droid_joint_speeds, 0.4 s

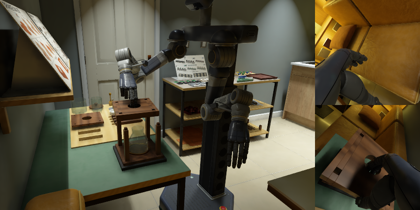R joints 4 64 -51 76 67 -84 -25, 490 89 225, -1 -1 -100, 16 99 -2, 56, tips 15 9 125, 23 80 125, 6 81 126, -10 42 56, -22 41 51. L joints 84 -6 -8 123 17 -84 -27, 223 482 86, 0 0 -100, -70 -72 0, 96, tips 15 12 123, 21 -106 124, 4 -106 125, -13 -107 122, -28 -104 102. Torso joints 615. Base. Camera 810 1046 547, -41 -86 -32, -90 43 0

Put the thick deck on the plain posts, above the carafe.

[-0.29, 0.08, 0.01, -0.40, 0.06, 0.14, -0.24, 0.57, 0.000, 0.000, 0.000, 0.000, 0.000, 0.000, 0.000, 0.000, 0.000, 0.000, 0.000, 0.000, 0.000, 0.000, 0.000, 0.00, -0.01, 0.00, 0.00, 0.00, 0.00, 0.00, 0.00, 0.000, 0.000, 0.000, 0.000, 0.000, 0.000, 0.000, 0.000, 0.000, 0.000, 0.000, 0.000, 0.000, 0.000, 0.000, 0.001, 0.000, 0.000, 0.000]
